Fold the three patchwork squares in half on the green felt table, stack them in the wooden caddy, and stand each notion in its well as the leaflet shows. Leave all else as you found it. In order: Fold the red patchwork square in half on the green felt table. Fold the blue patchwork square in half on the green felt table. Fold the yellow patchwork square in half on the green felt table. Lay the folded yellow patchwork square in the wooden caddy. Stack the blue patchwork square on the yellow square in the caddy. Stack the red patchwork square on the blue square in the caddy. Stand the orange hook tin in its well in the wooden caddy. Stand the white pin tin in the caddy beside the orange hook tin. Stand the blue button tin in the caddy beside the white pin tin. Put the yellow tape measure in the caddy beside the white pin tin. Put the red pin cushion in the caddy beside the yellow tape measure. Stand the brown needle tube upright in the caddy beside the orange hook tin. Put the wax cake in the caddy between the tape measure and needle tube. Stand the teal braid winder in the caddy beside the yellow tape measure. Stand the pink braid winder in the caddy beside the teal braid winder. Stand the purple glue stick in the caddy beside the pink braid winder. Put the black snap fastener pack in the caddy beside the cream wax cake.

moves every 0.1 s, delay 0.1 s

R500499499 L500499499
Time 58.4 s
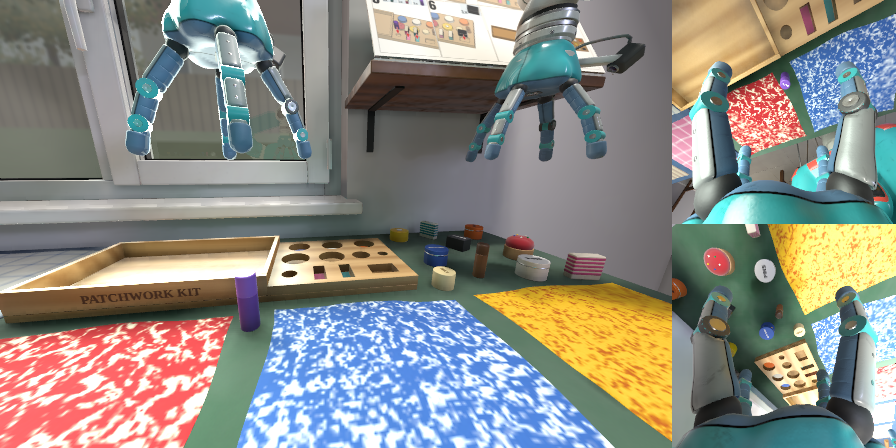C514 R565499332500600500411500455126t500427623i572500623m500572623r428500623e625456294 L474498307500600500589500546126t500573623i573500623m500427623r427500623e419461263 E473514

E490494
E465478
E437461
E419450
E424453
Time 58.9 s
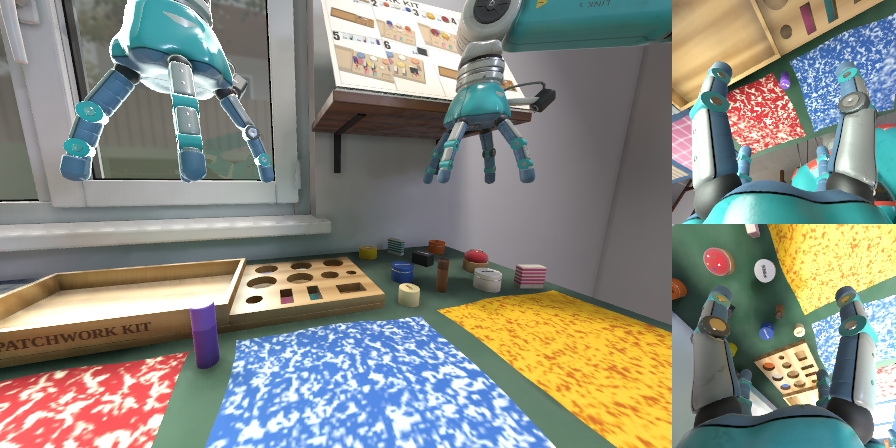C510 R551497341501600500417500444126t500427623i572500623m500572623r428500623e615455310 L464496305500600500582500557126t500573623i573500623m500427623r427500623e414459255 E463508

E448468
hold
hold
hold
hold
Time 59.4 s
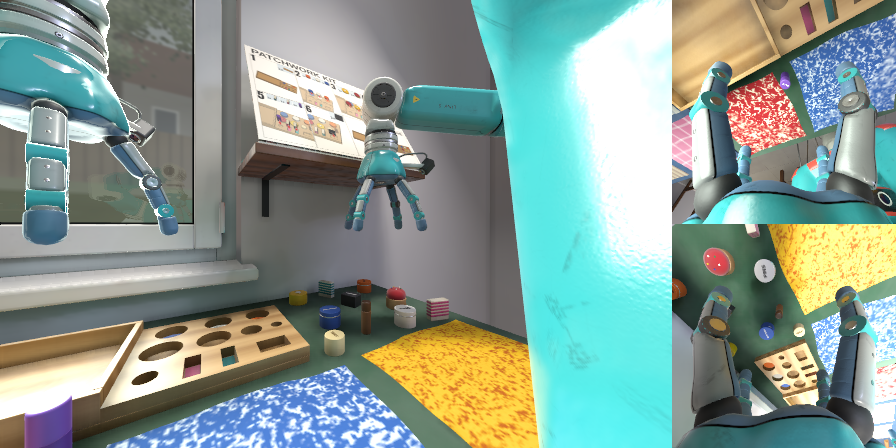C500 R522505347501600500435500424126t500427623i572500623m500572623r428500623e593462335 L448504290501600500564500577126t500573623i573500623m500427623r427500623e413467228 E450500

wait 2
R501498500 L501498500
R501495500 L501495500
R501490499e500494500 L501490499e501490499
R500485499e501488501 L501485499e501482498
R501480499e500484501 L501480499e502477497
R501477499e500485502 L501477499e503477498
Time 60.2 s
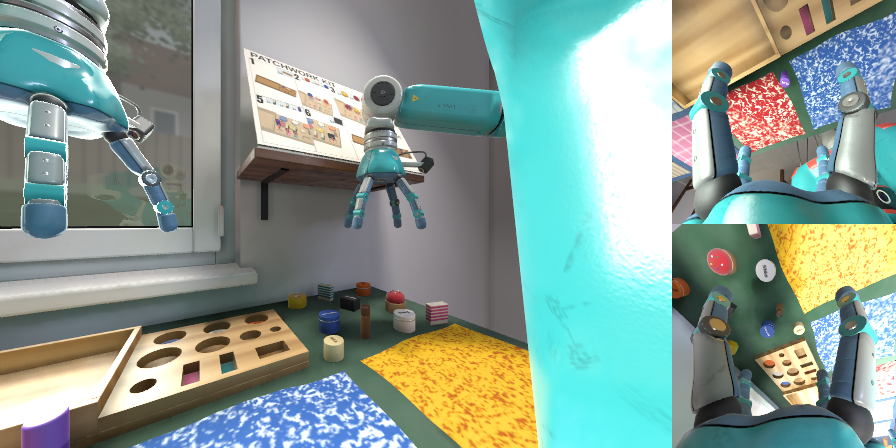C501 R519502349500600500435500424126t500427623i572500623m500572623r428500623e590461338 L445501292500600500564500577126t500573623i573500623m500427623r427500623e411463229 E450500

R500474499e499485502 L500473499e503476498
R500476500e499485502 L500476500e503477498
R501480500e500485501 L500481500e502480499
R501481500e500485501 L501481500e502480499
R500481499e500485501 L501481499e501481499
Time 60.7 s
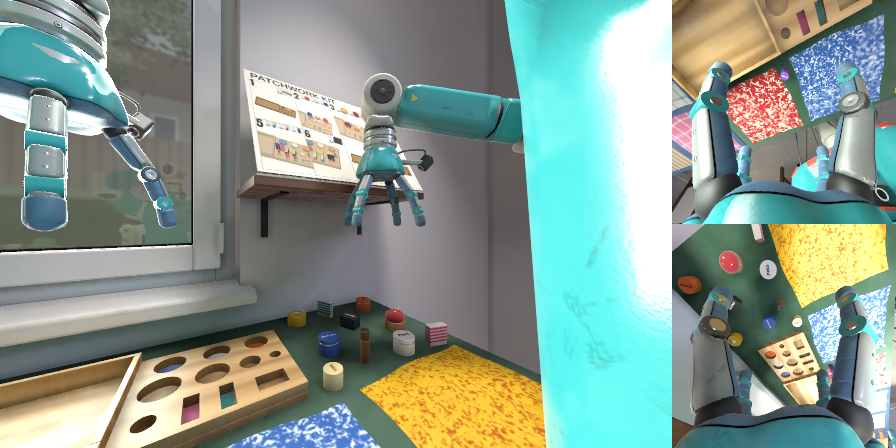C500 R520499348500600500435500424126t500427623i572500623m500572623r428500623e590461337 L446498291501600500564500577126t500573623i573500623m500427623r427500623e414460227 E450500

R500479499e500484501 L501479499e501480499
R501478499e500483501 L501478499e502478499
R501478499e500483501 L500477500e502478499
R501478499e499482501 L500478500e502478499
R500479500e500481501 L501480499e501479499
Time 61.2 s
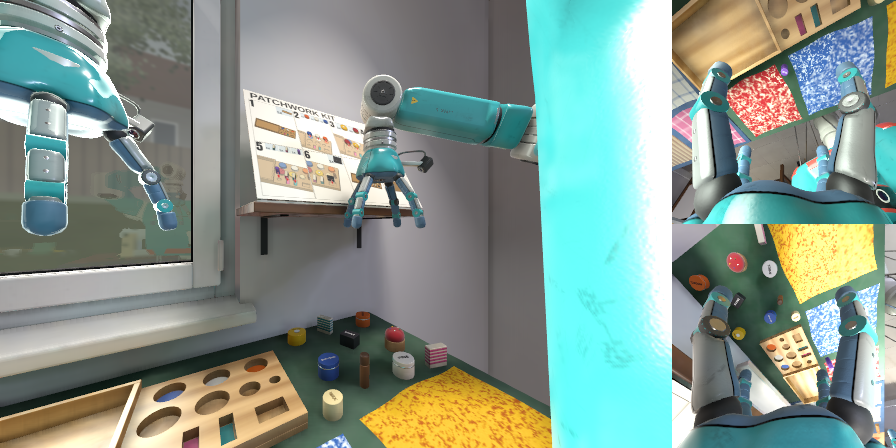C501 R522497350500600500436500423126t500427623i572500623m500572623r428500623e591462341 L448496292500600500564500577126t500573623i573500623m500427623r427500623e417457228 E450500

R500478500e499481501 L501478499e501478499
R500477500e499481501 L501476499e501477499
R500476499e499480501 L501476500e501477499
R501478499e500480500 L500478500e501478499
R501479499e500481500 L500479499e501479499
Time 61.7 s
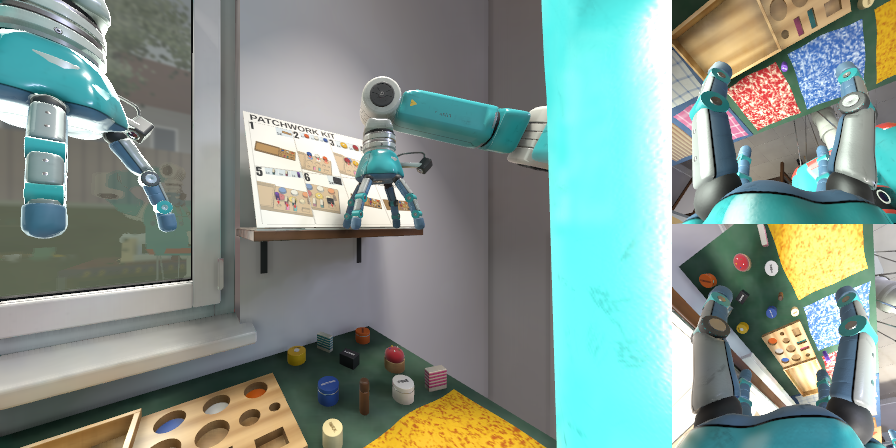C500 R522499352500600500434500425126t500427623i572500623m500572623r428500623e591464342 L447498295500600500565500576126t500573623i573500623m500427623r427500623e416458231 E450500

R500480500e500482501 L500480499e501480499
R500480500e500482501 L501480500e501480500
R501483499e501481500 L501483500e500481500
R501488499e501485500 L501489499e499486499
Re500493500 L500494499
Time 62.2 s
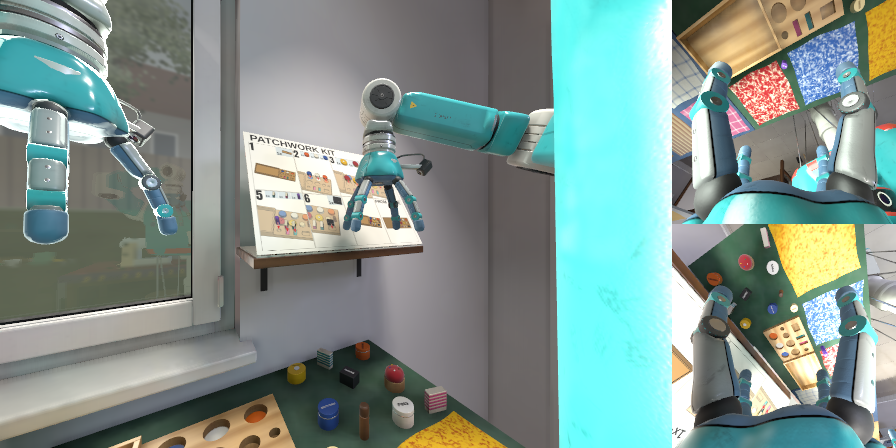C500 R520502351500600500435500424126t500427623i572500623m500572623r428500623e589467342 L446501294501600500564500577126t500573623i573500623m500427623r427500623e416460228 E450500

hold
hold
hold
hold
hold
E506511
